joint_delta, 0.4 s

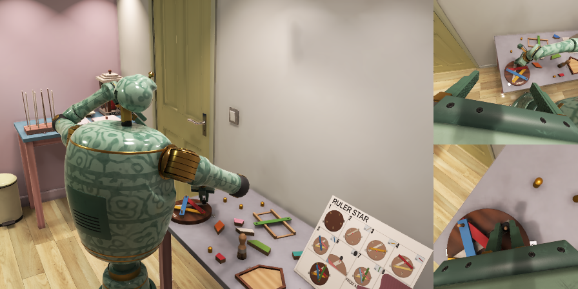R joints 64 21 -82 88 66 -80 -110, 529 -41 55, 36 16 -92, 39 -92 -1, 17. L joints 79 66 -35 134 127 -102 -130, 403 207 435, 48 -46 -75, -73 -68 -6, 110. Torso joints 348. Base. Camera -950 -943 970, 82 46 -34, 50 -87 2

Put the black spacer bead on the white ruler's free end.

R498502500501499506498511 L501500500500500499500500 B500500500
